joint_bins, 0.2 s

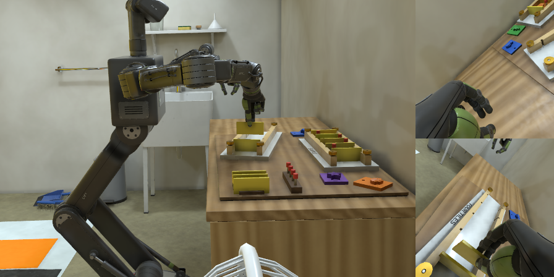R joints 103 49 -101 111 112 -49 -26, 428 -87 136, 2 2 -100, 16 99 3, 1, tips 15 40 125, 24 56 126, 6 56 126, -10 43 56, -22 41 51. L joints 139 105 -114 116 84 -80 9, 368 463 185, 0 0 -100, -100 8 0, 16, tips 15 -31 124, 24 -62 125, 6 -62 125, -10 -40 66, -21 -39 59. Torso joints 406. Base. Camera 311 -1806 445, -2 98 -21, 100 2 -3

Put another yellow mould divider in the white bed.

130 103 123 123 115 140 154 0 128 128 128 128 128 128 128 128 128 128 128 128 128 128 128 128 128 128 128 128 128 128 43 128 128 128 128 128 128 128 128 128 128 128 128 128 128 128 128 128 128 128
